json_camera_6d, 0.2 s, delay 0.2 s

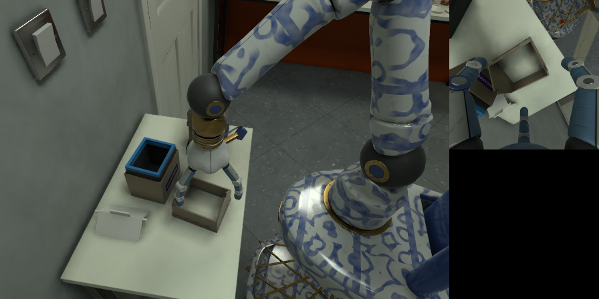R -40 80 656, -6 68 73, 16 73 -66, 134, tips 0 -75 147, 65 37 147, -65 38 146. Camera 656, 6 -67 -74
{"arm": {"position": [-0.040, 0.080, 0.656], "rotation": [0.985, -0.080, 0.152, 0.162, 0.733, -0.661], "gripper": 0.134, "thumb": [0.000, -0.075, 0.147], "index": [0.065, 0.037, 0.147], "middle": [-0.065, 0.038, 0.146]}}

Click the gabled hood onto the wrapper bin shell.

{"arm": {"position": [-0.041, 0.087, 0.664], "rotation": [0.985, -0.082, 0.150, 0.162, 0.732, -0.662], "gripper": 0.134, "thumb": [0.000, -0.075, 0.147], "index": [0.065, 0.037, 0.147], "middle": [-0.065, 0.038, 0.147]}}
